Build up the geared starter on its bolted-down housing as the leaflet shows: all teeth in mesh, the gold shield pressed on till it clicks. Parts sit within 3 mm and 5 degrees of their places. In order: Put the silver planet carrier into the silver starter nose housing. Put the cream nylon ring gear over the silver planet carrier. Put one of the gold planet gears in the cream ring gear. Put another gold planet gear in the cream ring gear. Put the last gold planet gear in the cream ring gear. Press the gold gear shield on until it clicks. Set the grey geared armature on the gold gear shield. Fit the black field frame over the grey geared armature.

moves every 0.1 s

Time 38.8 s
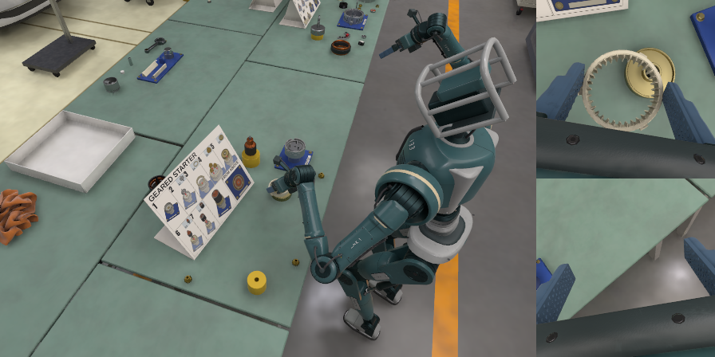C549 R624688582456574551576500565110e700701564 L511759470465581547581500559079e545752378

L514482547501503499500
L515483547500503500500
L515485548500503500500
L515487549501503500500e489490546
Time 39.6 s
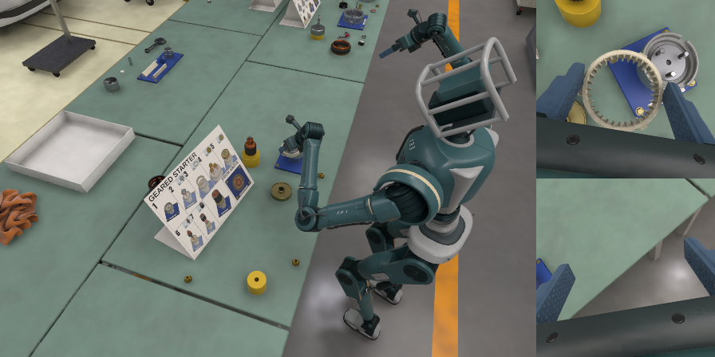C549 R624688582456574551576500565110e700701564 L524751513469581550585500552079e536746419

L515509548501503499500
L514512545501503499500
L511517535501502500500
L507521524
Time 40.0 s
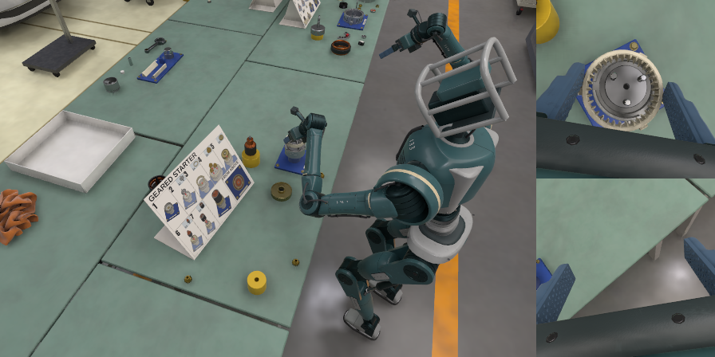C549 R624688582456574551576500565110e700701564 L529757530471581551587500549079e540745433

L503520511501501500500
L501515503
L500508500
hold
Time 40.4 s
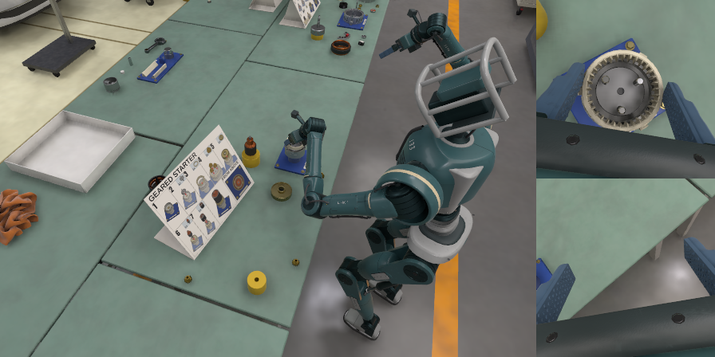C549 R624688582456574551576500565110e700701564 L530762532471580552588500548079e542747434

hold
hold
L500503500
L500505500e497498498
L500506500e495496497
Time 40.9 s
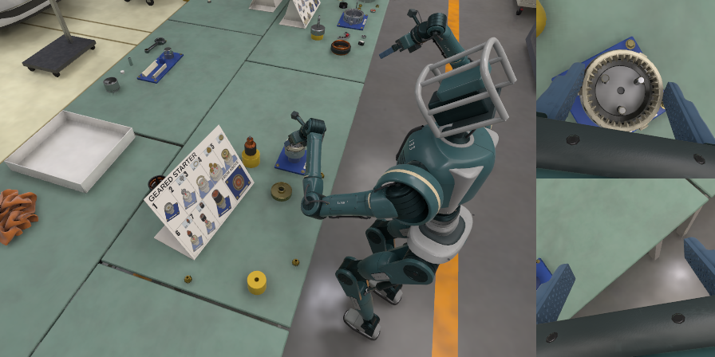C549 R624688582456574551576500565110e700701564 L530764532472580552588500548079e542747433

L499505500e495496497
L499506500
L500506500
hold
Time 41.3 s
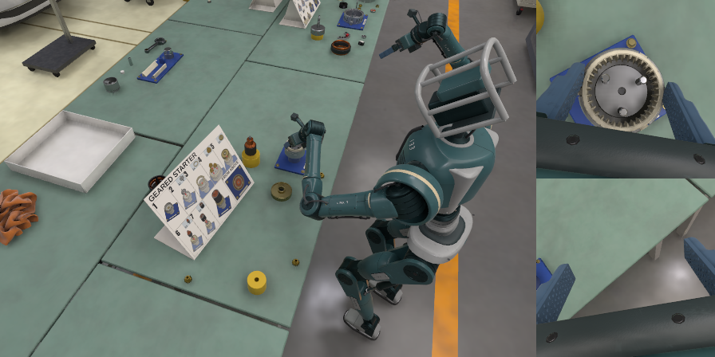C549 R624688582456574551576500565110e700701564 L530766532471580552588500548079e541746432

hold
L500501500499500500511
hold
L500501500
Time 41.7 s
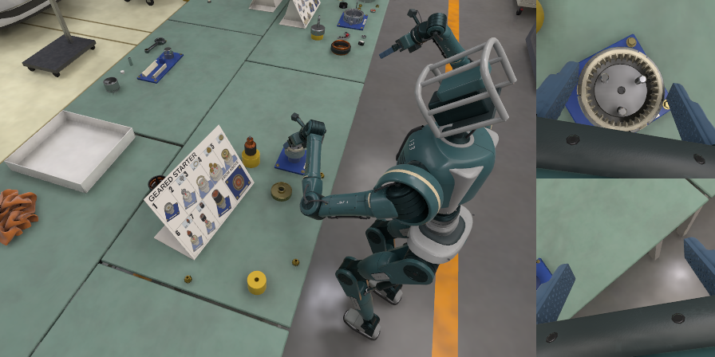C549 R624688582456574551576500565110e700701564 L530766532471581552588500548090e541746433

hold
hold
hold
L501494499
L502486496
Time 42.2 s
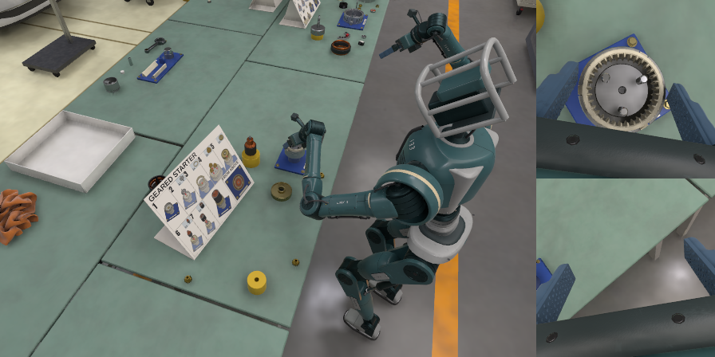C549 R624688582456574551576500565110e700701564 L530765532471581551588500548090e541746433

L509478488501504500500
L517475479500509500500
L524484468500514500500
L530497462500517500460
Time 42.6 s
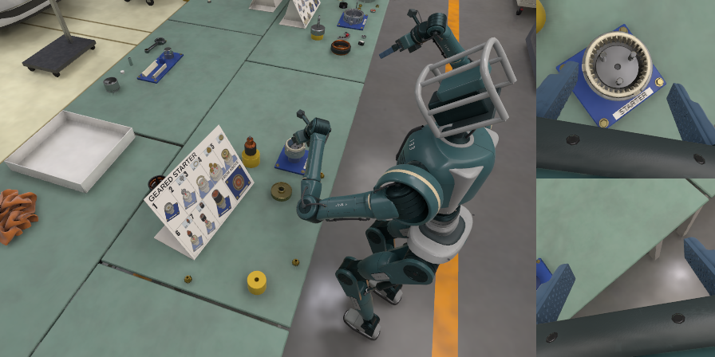C549 R624688582456574551576500565110e700701564 L536756523478580555593500537090e537745426

L531513460500518500460
L531524462500517500460
L530531463499517500460
L528533465499516500463
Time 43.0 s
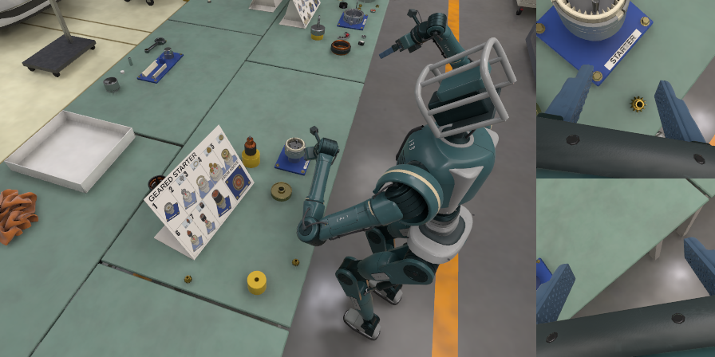C549 R624688582456574550576500565110e700701564 L550765506492580559599501512058e537750407

L524534473500514499500
L520534482500511499500
L512526494500506500500
L504517502
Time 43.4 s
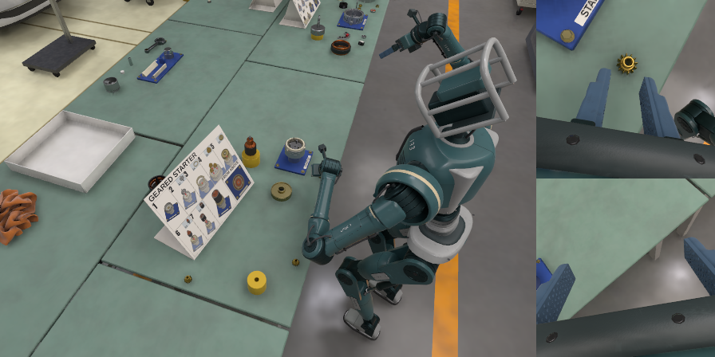C549 R624688582456574551576500565110e700701564 L558778498502580559600500496030e540753394

L501508504500501500500
hold
L500500500
hold
hold
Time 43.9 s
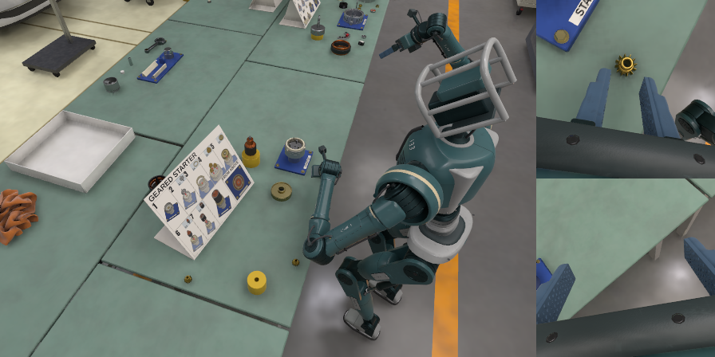C549 R624688582456574551576500565110e700701564 L558780499503580560600500495030e541754395

L500503503499500500500
L500506506
L501510511
L501513515499499499500
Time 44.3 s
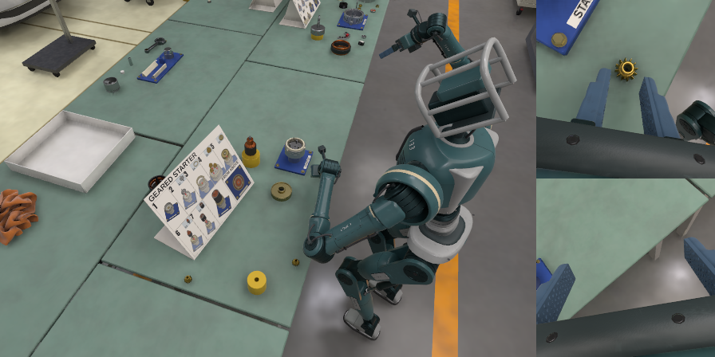C549 R624688582456574551576500565110e700701564 L558783502503581559600500495030e542755398

L501511515
L501508512500500500500
L500505508
L500502504
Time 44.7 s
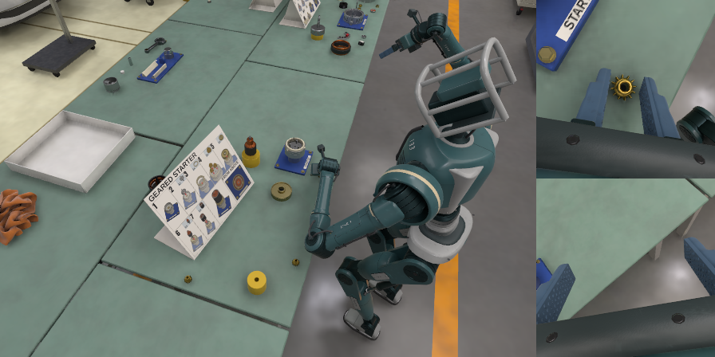C549 R624688582456574551576500565110e700701564 L559787507503581558600500496030e543757402

hold
L500500500
L500500500500500500470
hold
